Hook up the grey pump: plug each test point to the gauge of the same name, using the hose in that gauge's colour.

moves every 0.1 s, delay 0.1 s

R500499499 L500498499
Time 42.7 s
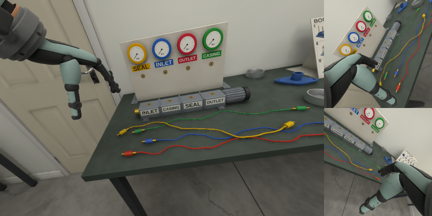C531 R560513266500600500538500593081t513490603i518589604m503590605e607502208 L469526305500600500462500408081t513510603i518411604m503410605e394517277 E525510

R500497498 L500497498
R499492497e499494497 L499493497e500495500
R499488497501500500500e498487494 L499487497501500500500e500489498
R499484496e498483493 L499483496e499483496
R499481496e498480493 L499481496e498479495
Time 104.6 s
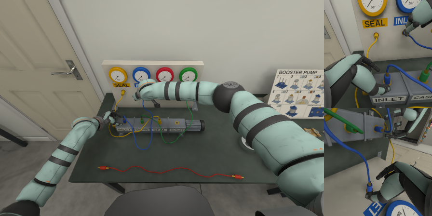C549 R482622374521558579407537498027t514512605i513567605m506536560e560567317 L447640349560577521532501405028t513489604i513433605m505463559e406616246 E494547

R536492461500506501500e541498499 L490480485499501506500
R538495463501511502500e537503496 L491481484499502510500
R537497467502515502500m500500501e529508494 L493483484498502513500t499500500
R535500471503518503500e523512493 L494485483497503515500
R535501472503519503500 L495486482497503516500
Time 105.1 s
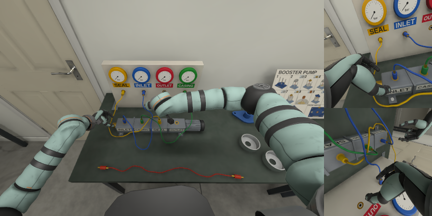C549 R502620356535557574407532520028t513511604i513567605m506536562e579570315 L441631340544588517529505404029t513490604i513433605m505463562e399611244 E494547

R535502473503518502500 L496488481498503516500
R536503473503518502500 L497490480498503516500
R536503473503519503500 L498492479497503516500
R537504474503519503500 L499494479497503516500
R536505474503519502500 L499496479497503516500
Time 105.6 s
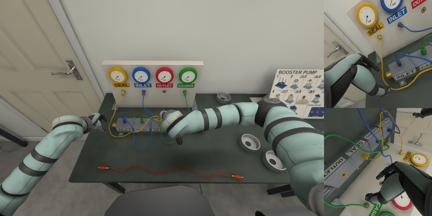C549 R522621341555556562418525551028t513511604i513567605m506536562e590580308 L438627329516598512521508403029t512490604i513433605m505463562e395608243 E494547

R536506474503519502500 L500497478497503516500
R536507475503519503500 L500499477497503516500
R537508475503519503500 L500502478497503516500
R537508475504518502500e516529469 L501504478497503516500
R536509475504518502500e515529466 L501506478497503516500
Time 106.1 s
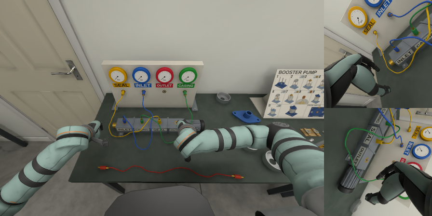C549 R542625327570557544439516577028t513511604i513567605m506536562e599595294 L437628317486599507513509401029t512490604i513433605m505463562e395608242 E494547

R536510475503519502500e515529460 L501507479497503516500
R536510475503519502500e514530453 L502509480497503516500
R535511475503518502500e512531446 L502511481497503516500
R535512475503518502500e509528443 L501513482497503516500
R535513475504519502500e508522443 L502514483497503516500
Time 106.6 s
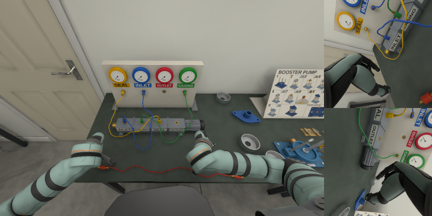C549 R562632314578559521468509594028t513511604i513567605m506536562e607610268 L436634307456590504505506400029t512490604i513433605m505463562e398612239 E494547

R534514475504519502500e506516444 L502516484497503516500
R534515474503518503500e504511445 L501517485498503517500
R534516474503518503500e505506450 L501518486498502516500
R533518474503518502500e507499459 L502519487497502515500
R532522471502515502500 L502521488497503513500
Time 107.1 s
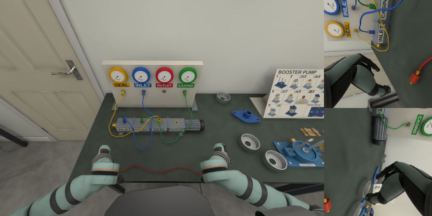C549 R580641299577563498502502600028t513511604i513567605m506536562e611614241 L436644299431572503498502400029t512490604i513433605m505463562e402616238 E494547

R530524470502511501500 L501522490498502510500
R523522475501507501500 L500519493499501506500e501502501
R514519481 L500513495e499500502
R506512488 L500508498
R501506494 L500504499
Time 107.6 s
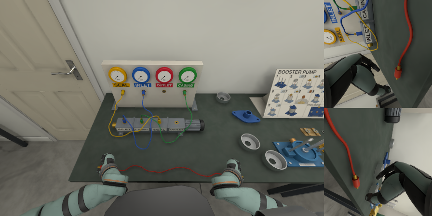C549 R591652287575565490513500599028t513511604i513567605m506536562e618607232 L436653296424565503496500400029t512490604i513433605m505463562e403616238 E494547

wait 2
L499499500
R500499500
Rt500503500i500497500 Lt500497500i500503500
R500503500500500499500t500505500i500495500 L500503500t500495500i500505500
R499507500i500495500 L499507500t500495500
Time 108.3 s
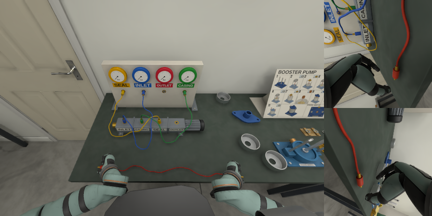C549 R591653287575565490513500599028t513511604i513567605m506536562e618607231 L436653296424565503496500400028t512489604i513433605m505463562e403616238 E494547

R499512500t500505500i500495500 L499511500500500501500t500495500i500505500
R500515500i500494500e499501507 L500515500t500496500i500505500
R500515500501500500500t500504500i500494500e499501507 L500515500t500496500
R500513500t500503500i500494500e498502505 L499512500t500496500i500505500
R499509500t500504500i500494500 L499509499t500496500i500505500
